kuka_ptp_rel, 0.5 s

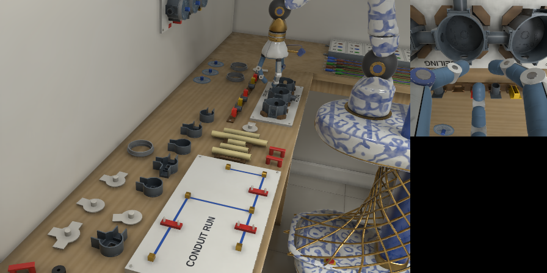R joints 10 8 14 123 -3 51 -54, 406 19 96, -2 0 -100, 51 86 -1, 29, tips 0 -22 147, 20 11 147, -20 12 147. Torso joints 490. Base. Camera 255 1476 655, 22 -84 -49, -96 -28 5

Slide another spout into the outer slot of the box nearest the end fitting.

PTP_REL {A1 -5.13, A2 14.36, A3 0.18, A4 -16.10, A5 -4.33, A6 2.08, A7 7.45}
GRIP(29.2)
